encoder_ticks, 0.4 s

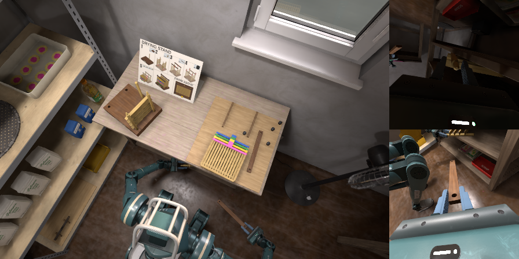R joints 67 93 -119 83 -10 64 51, 277 -441 150, 25 80 -54, 93 -35 -10, 26. L joints 29 36 -71 56 -3 42 41, 482 145 15, 47 -84 -26, 87 49 0, 36. Torso joints 30. Base. Camera 179 -98 1850, 31 16 -93, 47 -88 0
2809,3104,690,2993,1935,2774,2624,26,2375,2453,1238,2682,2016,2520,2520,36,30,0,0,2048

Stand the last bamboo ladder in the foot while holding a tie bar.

2809,3103,689,2992,1938,2775,2622,0,2410,2558,1199,2852,1989,2384,2670,36,31,0,0,2048
